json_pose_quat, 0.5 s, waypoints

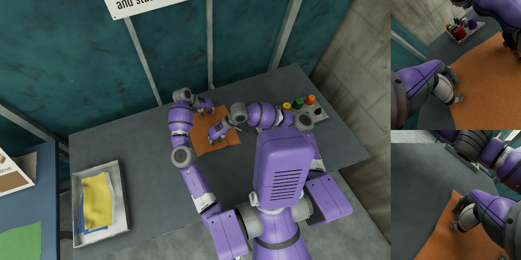R 504 69 15, 0 0 -100, 0 100 0, 17, tips 15 34 125, 23 72 126, 6 62 125, -10 40 66. L 680 67 15, 1 -1 -100, 1 100 -1, 27, tips 15 -27 125, 23 -75 125, 6 -62 126, -10 -41 66. Base. Camera 91 235 989, 46 -7 -88, -30 -95 -8
{"right": {"position": [0.504, 0.069, 0.015], "rotation": [0.000, 0.000, 1.000, 0.002], "gripper": 0.017, "thumb": [0.015, 0.034, 0.125], "index": [0.023, 0.072, 0.126], "middle": [0.006, 0.062, 0.125], "ring": [-0.010, 0.040, 0.066]}, "left": {"position": [0.680, 0.067, 0.015], "rotation": [0.003, 0.003, 1.000, -0.005], "gripper": 0.027, "thumb": [0.015, -0.027, 0.125], "index": [0.023, -0.075, 0.125], "middle": [0.006, -0.062, 0.126], "ring": [-0.010, -0.041, 0.066]}, "base": [0.000, 0.000, 0.000]}

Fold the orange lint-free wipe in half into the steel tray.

{"right": {"position": [0.504, 0.069, 0.019], "gripper": 0.052, "thumb": [0.015, 0.014, 0.125], "index": [0.023, 0.078, 0.126], "middle": [0.006, 0.078, 0.126]}, "left": {"position": [0.680, 0.067, 0.020], "rotation": [0.002, 0.003, 1.000, -0.005], "gripper": 0.047, "thumb": [0.015, -0.015, 0.125], "index": [0.023, -0.077, 0.125], "middle": [0.006, -0.078, 0.126], "ring": [-0.010, -0.040, 0.066]}}
